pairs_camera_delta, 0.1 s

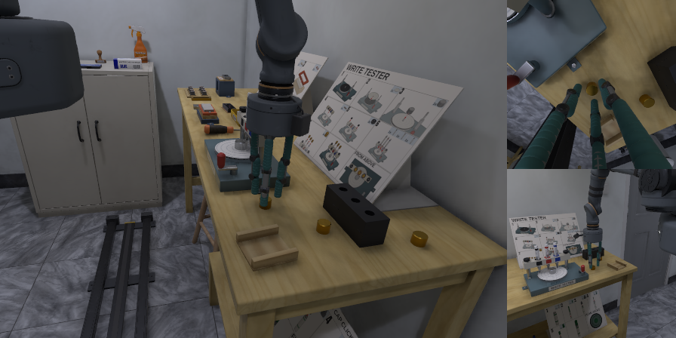R 26 49 647, -7 91 42, 93 -9 35, 41. Base. Camera 348, 6 -91 -42

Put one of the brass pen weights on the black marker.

position x=+0 y=+13 z=+5 rotation rx=+0.0 ry=+0.1 rz=-0.2 | base forward=+0 left=+0 turn_left=+0.0
